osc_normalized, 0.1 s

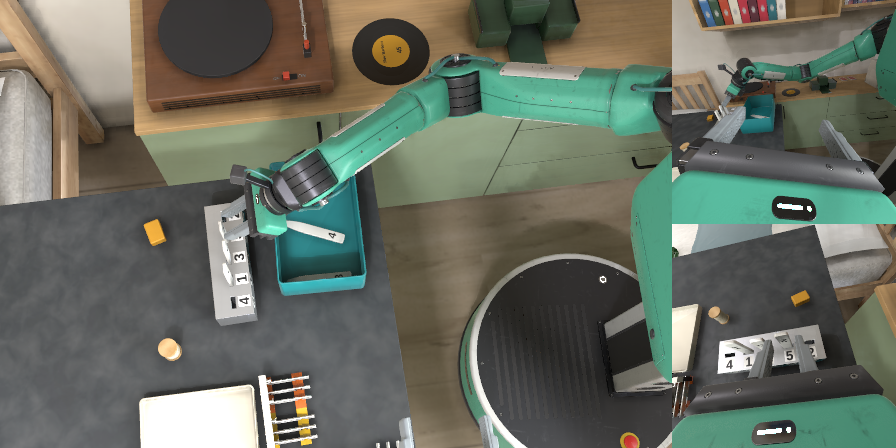R 816 -166 131, 69 10 -71, 12 -99 -2, 32. L 489 205 295, 5 -98 -17, -97 -1 -26, 110. Camera 644 269 1338, -1 -33 -94, -100 4 0

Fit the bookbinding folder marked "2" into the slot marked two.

[0.031, 0.002, -0.036, 0.000, 0.000, 0.000, 0.41, 0.000, 0.000, 0.000, 0.000, 0.000, 0.000, -1.00]
